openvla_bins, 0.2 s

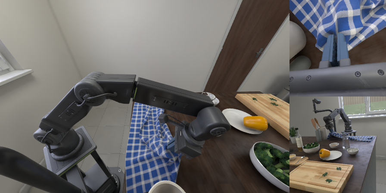R 108 190 365, -37 68 63, 27 -57 78, 4. Camera 492, 0 -81 -59

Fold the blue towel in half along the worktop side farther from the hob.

142 123 117 122 140 112 18
